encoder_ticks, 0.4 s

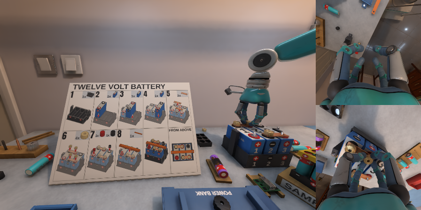R joints 82 95 -97 106 100 -68 143, 396 -486 121, -1 0 -100, -50 -87 0, 17, tips 0 -16 122, 15 0 123, 0 15 123, -15 0 123. L joints 90 85 -64 126 -68 94 -66, 348 300 284, 0 0 -100, -62 -79 0, 31, tips 0 23 123, 23 0 123, 0 -22 123, -23 0 123. Torso joints 438. Base. Head -20 14. Camera 164 -32 281, 91 -33 -25, -34 -94 0
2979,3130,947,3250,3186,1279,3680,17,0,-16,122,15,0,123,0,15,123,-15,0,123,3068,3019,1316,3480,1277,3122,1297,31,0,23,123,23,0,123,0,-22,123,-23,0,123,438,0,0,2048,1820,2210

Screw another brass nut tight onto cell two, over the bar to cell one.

2974,3131,955,3248,3189,1277,3923,2,0,-8,119,2,0,117,0,2,117,-2,0,117,3067,3019,1316,3480,1277,3122,1296,32,0,22,123,22,0,123,0,-22,123,-22,0,123,438,0,0,2048,1820,2210
